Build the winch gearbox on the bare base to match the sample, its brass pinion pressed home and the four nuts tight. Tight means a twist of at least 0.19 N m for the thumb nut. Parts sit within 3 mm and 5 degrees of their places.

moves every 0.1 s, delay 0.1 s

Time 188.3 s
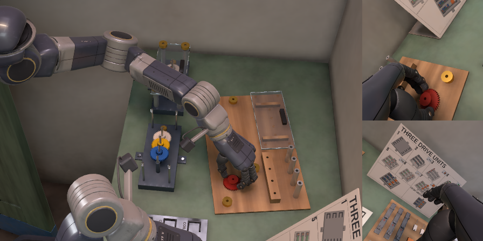C550 R503713349500600500600500491096t515488623i521606624m504606625r487607622l472604602e448721309 L537782440500600500416500555030t515476625i523431625m506431626r490460566l479461560e463743511

Lt500495500i500505500m500506500
Lt500495500i500505500m500506500
Lt500500499i500505500m500506500
Lt500496499i500501500m500502499
Lt501491497i500502499m500502498r500500498l500499498
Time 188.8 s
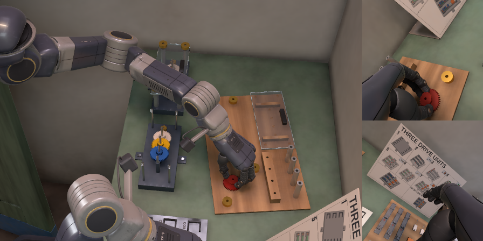C550 R503713349500600500600500491096t515488623i521606624m504606625r487607622l472604602e448721309 L537782440500600500416500555020t515473625i524437626m506439626r490460566l479461560e463743511

Lt501488497r500500497l501500497
Li499504498m500504498l501500497
Lt500491498i499506498m500505498r500500497l501499497
Lr500500497l501500498
Ll500500498
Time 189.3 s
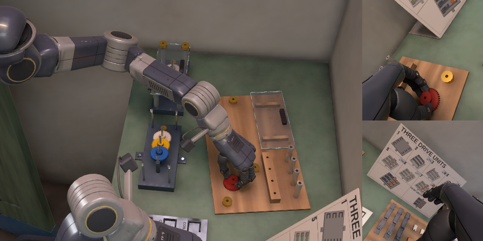C550 R503713349500600500600500491096t515488623i521606624m504606625r487607622l472604602e448721309 L537782440500600500416500555018t515470624i524436625m506438625r490460562l479460556e463743511

L499498500i499505499r500500497l500500498
L499492500
L499484500t501491498r500499497l500499498e505489502
L496472501
L490464502500501500500
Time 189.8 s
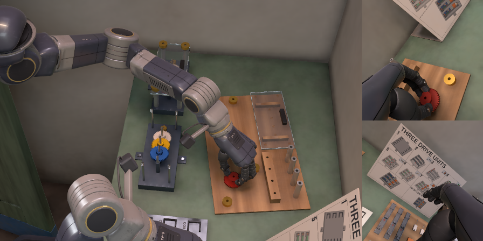C550 R503713349500600500600500491096t515488623i521606624m504606625r487607622l472604602e448721309 L537777440500600500416500555018t515470624i524436625m506438625r490460558l479460553e464741512

L476467504500505500500r500499499l500499499
L462474506500508500500
L453479507499510500500e481498521
L450481508499511500500r499499499l500499499e479499521
L449481508500511500500e478500520
